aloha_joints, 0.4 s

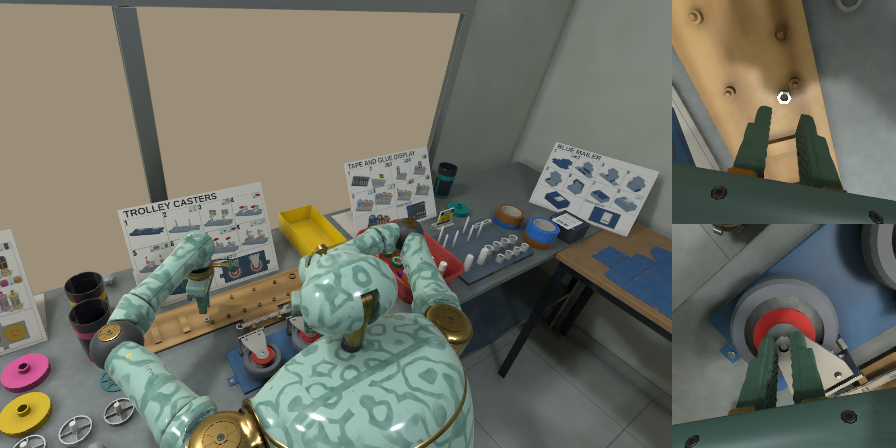R joints 112 32 -91 129 129 -107 -25, 393 -93 80, 1 0 -100, 42 91 0, 12. L joints 103 23 -82 78 126 -118 -26, 606 123 73, 0 0 -100, -86 51 0, 22. Torso joints 189. Base. Camera -184 315 926, 64 -50 -58, -55 -83 10
[1.791, 0.406, -1.435, 1.357, 2.195, -2.060, -0.462, 0.20, 1.950, 0.555, -1.596, 2.244, 2.251, -1.873, -0.428, 0.11, 0.189, 0.000, 0.000, 0.000]

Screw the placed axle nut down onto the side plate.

[1.793, 0.407, -1.435, 1.359, 2.197, -2.061, -0.461, 0.20, 2.101, 0.546, -1.745, 2.244, 2.224, -1.684, 0.407, 0.08, 0.189, 0.000, 0.000, 0.000]
